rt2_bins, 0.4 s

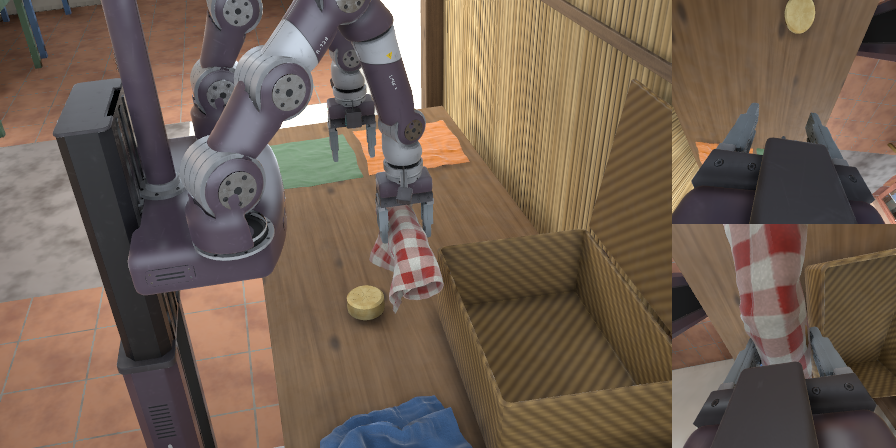R 369 -58 274, 1 1 -100, 100 -3 1, 71. L 321 219 311, -1 0 -100, -100 3 1, 69. Base. Camera 128 -1129 1011, 9 83 -54, 99 -15 -8

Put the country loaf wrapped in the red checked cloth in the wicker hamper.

0 128 128 128 128 128 128 69 128 128 128 128 128 128 69 131 113 128
